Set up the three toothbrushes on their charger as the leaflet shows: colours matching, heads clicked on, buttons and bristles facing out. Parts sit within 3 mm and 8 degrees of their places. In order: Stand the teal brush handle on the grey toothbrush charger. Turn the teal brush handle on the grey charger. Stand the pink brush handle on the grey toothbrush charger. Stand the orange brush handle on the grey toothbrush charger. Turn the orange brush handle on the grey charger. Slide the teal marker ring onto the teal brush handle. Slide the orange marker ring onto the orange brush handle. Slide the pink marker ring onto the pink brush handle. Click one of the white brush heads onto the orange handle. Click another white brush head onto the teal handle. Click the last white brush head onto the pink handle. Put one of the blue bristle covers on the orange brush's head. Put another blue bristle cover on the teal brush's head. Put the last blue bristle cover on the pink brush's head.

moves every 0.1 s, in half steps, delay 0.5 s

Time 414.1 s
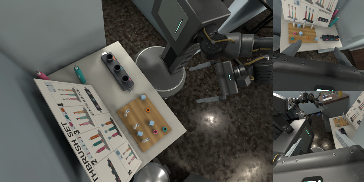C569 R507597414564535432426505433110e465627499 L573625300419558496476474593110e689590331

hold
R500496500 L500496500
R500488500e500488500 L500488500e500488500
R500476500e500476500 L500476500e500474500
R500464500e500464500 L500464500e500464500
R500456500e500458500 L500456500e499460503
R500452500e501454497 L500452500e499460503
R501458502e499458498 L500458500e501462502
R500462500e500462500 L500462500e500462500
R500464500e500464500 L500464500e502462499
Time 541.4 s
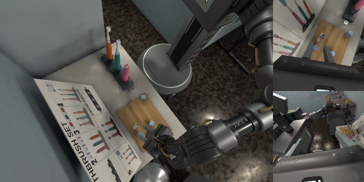C569 R526553417568535436430505428110e478583499 L529664262455581538564500577034e611588274

L479528516
L477530517
L480530518
L483524514
L486520512
L488516511
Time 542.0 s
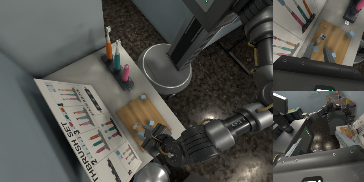C569 R526553417568535436430505428110e478583499 L527667263455581537564500577034e609590274

hold
L498502501
hold
L500500500500500500466
hold
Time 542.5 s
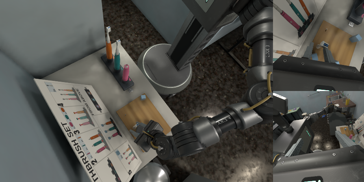C569 R526553417568535436430505428110e478583499 L522674268455581537564500577034e605594275

hold
hold
hold
hold
L501494502
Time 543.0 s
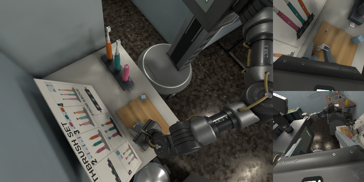C569 R526553417568535436430505428110e478583499 L522675268455581537564500577020e605594275

L500486500
L502476499
L502472499
L500472500
L500474500
L501480502
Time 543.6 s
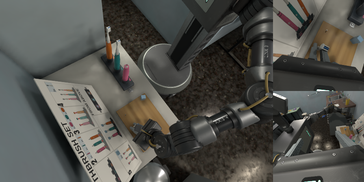C569 R526553417568535436430505428110e478583499 L522673268455581537564500577012e605593275

hold
hold
hold
L498488513
L496474530e512476498
